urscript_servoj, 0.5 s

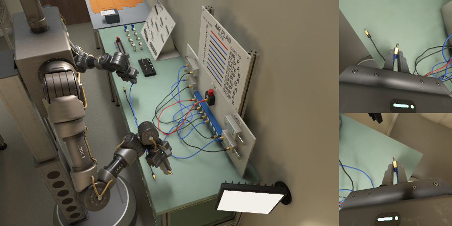R joints -7 38 -20 129 32 -106 54, 371 -420 148, 24 -34 -91, -82 -57 -1, 12. L joints 12 24 -44 125 3 -111 89, 419 207 149, 36 22 -90, 70 -70 11, 12. Torso joints 939. Base. Camera 120 -1053 1177, 27 65 -71, 92 -38 0
servoj([-0.1206, 0.6712, -0.3471, 2.2448, 0.5580, -1.8446, 0.9502]) # right
rq_move(227) # right
servoj([0.2162, 0.4131, -0.7744, 2.1798, 0.0508, -1.9383, 1.5469]) # left
rq_move(226) # left
set_torso([0.939])
set_base([0.000, 0.000, 0.0000])

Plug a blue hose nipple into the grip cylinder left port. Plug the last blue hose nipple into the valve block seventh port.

servoj([-0.2244, 0.7075, -0.3309, 2.3453, 0.5725, -1.8164, 0.8830]) # right
rq_move(255) # right
servoj([0.1597, 0.4567, -0.7918, 2.2870, 0.0340, -1.9386, 1.5021]) # left
rq_move(254) # left
set_base([0.000, 0.000, 0.0006])
